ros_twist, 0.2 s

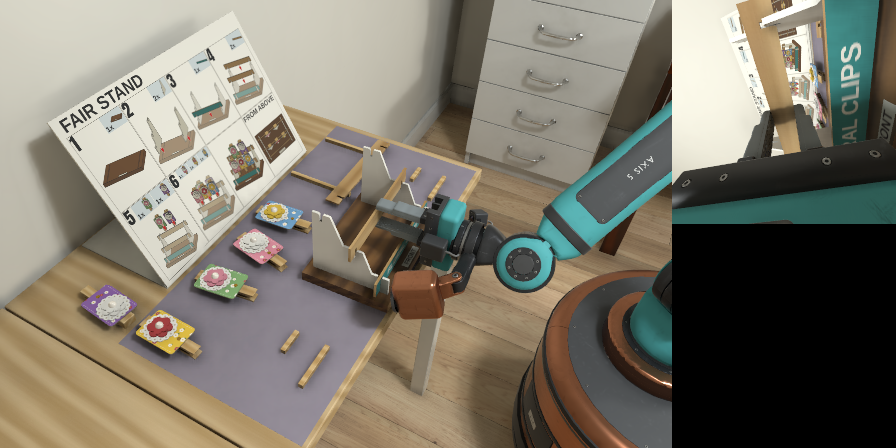R 499 473 92, 96 27 0, 0 0 -100, 27. Base. Camera 99 1033 720, 48 -54 -69, -74 -67 0

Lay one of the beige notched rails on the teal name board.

twist: {linear: {x: 0.000, y: 0.000, z: -0.023}, angular: {x: 0.00, y: 0.00, z: 0.00}}
gripper: {position: 0.000}
cmd_vel: {linear: {x: 0.000, y: 0.000}, angular: {z: 0.00}}
